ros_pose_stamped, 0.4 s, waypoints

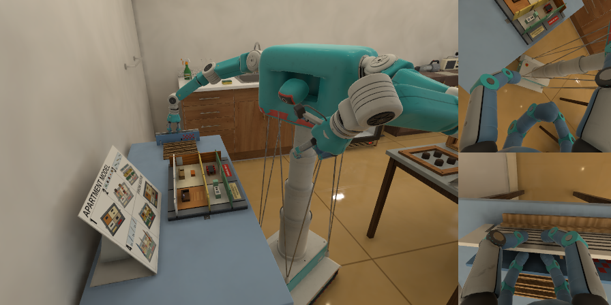R 267 -781 69, 12 -7 -99, -28 95 -10, 28, tips 0 -21 123, 21 0 123, 0 21 123, -22 0 123. L 462 302 396, -22 -61 -76, -25 -72 65, 72, tips 0 102 102, 33 0 123, 0 17 79, -33 0 123. Base. Camera 966 589 681, -57 -68 -46, -76 66 -2
right_pose: {position: {x: 0.2672, y: -0.7810, z: 0.0686}, orientation: {x: -0.146, y: 0.987, z: -0.042, w: 0.054}}
right_gripper: {position: 0.0283}
right_thumb: {thumb_x: 0.0000, thumb_y: -0.0208, thumb_z: 0.1228}
right_index: {index_x: 0.0206, index_y: 0.0000, index_z: 0.1229}
right_middle: {middle_x: 0.0000, middle_y: 0.0208, middle_z: 0.1226}
right_ring: {ring_x: -0.0216, ring_y: 0.0000, ring_z: 0.1229}
left_pose: {position: {x: 0.4619, y: 0.3019, z: 0.3957}, orientation: {x: 0.925, y: -0.157, z: -0.064, w: 0.340}}
left_gripper: {position: 0.0718}
left_thumb: {thumb_x: 0.0000, thumb_y: 0.1024, thumb_z: 0.1020}
left_index: {index_x: 0.0334, index_y: 0.0000, index_z: 0.1230}
left_middle: {middle_x: 0.0000, middle_y: 0.0173, middle_z: 0.0792}
left_ring: {ring_x: -0.0332, ring_y: 0.0000, ring_z: 0.1233}
base: {forward: 0.0000, left: 0.0000, turn_left: 0.000}

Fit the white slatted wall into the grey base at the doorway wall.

right_pose: {position: {x: 0.2675, y: -0.7809, z: 0.0688}, orientation: {x: -0.142, y: 0.988, z: -0.043, w: 0.050}}
right_gripper: {position: 0.0162}
right_thumb: {thumb_x: 0.0000, thumb_y: -0.0173, thumb_z: 0.1228}
right_index: {index_x: 0.0166, index_y: 0.0000, index_z: 0.1229}
right_middle: {middle_x: 0.0000, middle_y: 0.0126, middle_z: 0.1226}
right_ring: {ring_x: -0.0128, ring_y: 0.0000, ring_z: 0.1229}
left_pose: {position: {x: 0.4620, y: 0.3020, z: 0.3956}, orientation: {x: 0.926, y: -0.160, z: -0.061, w: 0.338}}
left_gripper: {position: 0.0717}
left_thumb: {thumb_x: 0.0000, thumb_y: 0.1023, thumb_z: 0.1021}
left_index: {index_x: 0.0333, index_y: 0.0000, index_z: 0.1230}
left_middle: {middle_x: 0.0000, middle_y: 0.0171, middle_z: 0.0793}
left_ring: {ring_x: -0.0333, ring_y: 0.0000, ring_z: 0.1234}
base: {forward: 0.0003, left: 0.0000, turn_left: -0.001}
